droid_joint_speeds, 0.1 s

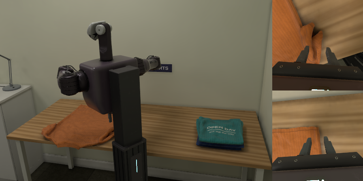R joints 71 66 -86 85 -71 -23 -18, 514 -454 113, 17 -24 -96, -81 -58 0, 36. L joints 87 -17 -109 101 -73 -7 -56, 233 -127 112, 0 0 -100, -99 -12 0, 49. Torso joints 764. Base. Camera -1221 793 938, 74 -58 -33, -63 -78 -5

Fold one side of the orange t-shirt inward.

[-0.11, -0.01, 0.10, -0.01, 0.01, -0.04, -0.02, 0.68, -0.06, -0.01, -0.01, -0.05, -0.01, -0.04, -0.04, 0.56, -0.075, 0.000, 0.000, 0.00]
